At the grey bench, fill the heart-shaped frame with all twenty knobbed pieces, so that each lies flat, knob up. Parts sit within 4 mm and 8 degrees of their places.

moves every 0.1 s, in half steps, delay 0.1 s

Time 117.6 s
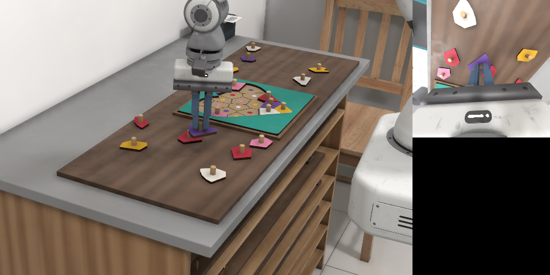C526 R506639554500600500400500509009e558503537

R546500621500608500500
R547498624501610498500
R548500625501610498500
R548500625500610500500
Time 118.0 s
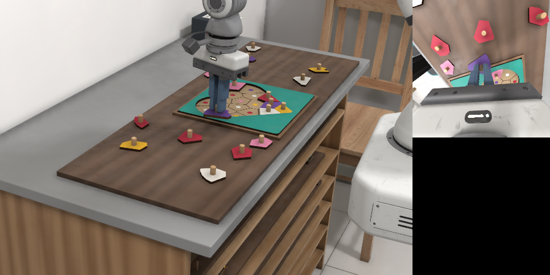C526 R515639577500600500432500573009e562504549

R548500625500612500500
R548498625500612500500
R547500624501610498500
R546500621501608498500
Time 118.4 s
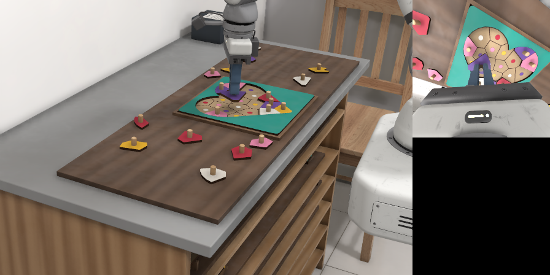C526 R524639598500600499493501600009e567506562

R543500614501602498500
R539504596502586501500
R530510573502566501500
R517520546503542499500
